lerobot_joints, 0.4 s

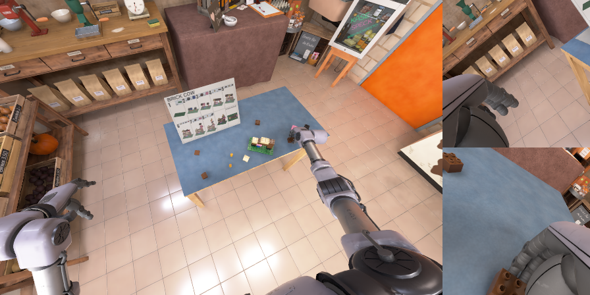R joints 19 36 49 37 -38 -2, 498 -643 21, 0 0 -100, 93 -38 0, 26, tips 15 25 124, 22 65 125, 5 66 125, -11 40 64, -27 38 58. L joints 11 36 130 32 -97 22, 471 365 308, 0 0 -100, -100 0 0, 96, tips 15 12 123, 26 -105 124, 5 -106 125, -16 -106 122, -40 -102 103. Torso joints 528. Base. Head -23 62. Camera 219 -25 842, 43 -18 -88, -39 -92 0
{"right_j1.pos": 19.0, "right_j2.pos": 36.4, "right_j3.pos": 49.2, "right_j4.pos": 37.2, "right_j5.pos": -38.4, "right_j6.pos": -2.4, "right_grip.pos": 27, "right_thumb_x.pos": 14.7, "right_thumb_y.pos": 24.7, "right_thumb_z.pos": 123.8, "right_index_x.pos": 22.1, "right_index_y.pos": 65.3, "right_index_z.pos": 125.0, "right_middle_x.pos": 5.0, "right_middle_y.pos": 65.6, "right_middle_z.pos": 124.5, "right_ring_x.pos": -11.4, "right_ring_y.pos": 40.4, "right_ring_z.pos": 63.6, "right_little_x.pos": -27.1, "right_little_y.pos": 37.7, "right_little_z.pos": 57.5, "left_j1.pos": 10.7, "left_j2.pos": 35.5, "left_j3.pos": 129.9, "left_j4.pos": 31.7, "left_j5.pos": -97.3, "left_j6.pos": 22.1, "left_grip.pos": 100, "left_thumb_x.pos": 15.0, "left_thumb_y.pos": 12.0, "left_thumb_z.pos": 123.1, "left_index_x.pos": 25.9, "left_index_y.pos": -105.4, "left_index_z.pos": 124.4, "left_middle_x.pos": 5.0, "left_middle_y.pos": -106.2, "left_middle_z.pos": 125.3, "left_ring_x.pos": -16.1, "left_ring_y.pos": -106.3, "left_ring_z.pos": 121.7, "left_little_x.pos": -39.7, "left_little_y.pos": -102.0, "left_little_z.pos": 103.2, "t1.pos": 528.3, "forward.pos": 0.0, "left.pos": 0.0, "turn_left.pos": 0.0, "pan.pos": -22.9, "tilt.pos": 62.1}

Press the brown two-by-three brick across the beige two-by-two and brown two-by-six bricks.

{"right_j1.pos": 12.1, "right_j2.pos": 38.4, "right_j3.pos": 67.0, "right_j4.pos": 30.4, "right_j5.pos": -47.3, "right_j6.pos": 12.2, "right_grip.pos": 11, "right_thumb_x.pos": 18.0, "right_thumb_y.pos": 56.6, "right_thumb_z.pos": 111.9, "right_index_x.pos": 21.1, "right_index_y.pos": 48.3, "right_index_z.pos": 119.9, "right_middle_x.pos": 5.0, "right_middle_y.pos": 50.5, "right_middle_z.pos": 118.7, "right_ring_x.pos": -11.4, "right_ring_y.pos": 40.4, "right_ring_z.pos": 58.8, "right_little_x.pos": -27.1, "right_little_y.pos": 37.7, "right_little_z.pos": 54.7, "left_j1.pos": 10.7, "left_j2.pos": 35.7, "left_j3.pos": 129.8, "left_j4.pos": 31.8, "left_j5.pos": -97.2, "left_j6.pos": 22.1, "left_grip.pos": 100, "left_thumb_x.pos": 15.0, "left_thumb_y.pos": 12.0, "left_thumb_z.pos": 123.1, "left_index_x.pos": 25.9, "left_index_y.pos": -105.4, "left_index_z.pos": 124.4, "left_middle_x.pos": 5.0, "left_middle_y.pos": -106.2, "left_middle_z.pos": 125.3, "left_ring_x.pos": -16.1, "left_ring_y.pos": -106.3, "left_ring_z.pos": 121.7, "left_little_x.pos": -39.7, "left_little_y.pos": -102.0, "left_little_z.pos": 103.2, "t1.pos": 528.2, "forward.pos": 0.2, "left.pos": -0.2, "turn_left.pos": 0.0, "pan.pos": -22.7, "tilt.pos": 62.1}
